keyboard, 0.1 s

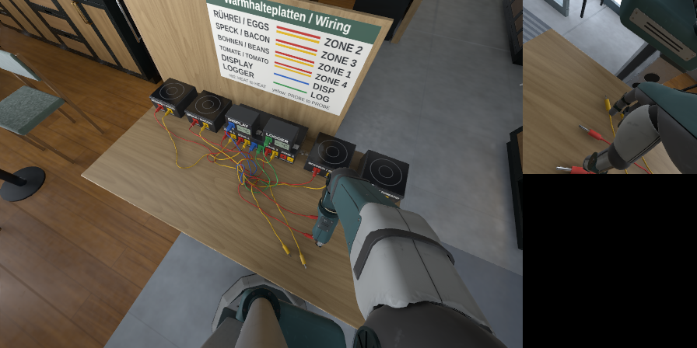R 201 645 142, 24 94 23, -47 32 -82, 49, tips 16 2 124, 15 89 125, 6 44 74. Base. Head 108 62. Camera 1579, 0 88 47, 100 0 0

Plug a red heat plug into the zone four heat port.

> a6 f9 w20 k4 q1 j1 x15 thumb 0 4 -7 index 0 -3 -3
